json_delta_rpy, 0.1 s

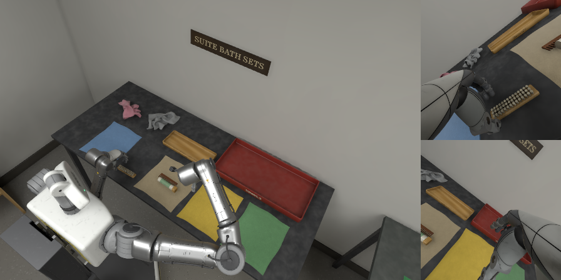R 479 -295 330, 0 0 -100, 100 0 0, 104, tips 9 -10 133, 25 112 135, 7 113 135, -11 113 131. L 451 246 43, 4 0 -100, -100 -3 -4, 52, tips 13 -17 134, 26 -85 135, 7 -85 135, -11 -43 71. Base. Camera -98 -641 1433, 56 30 -77, 53 -85 6

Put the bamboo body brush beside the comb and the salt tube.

{"left": {"position": {"x": 0.0, "y": 0.3, "z": -4.3}}}
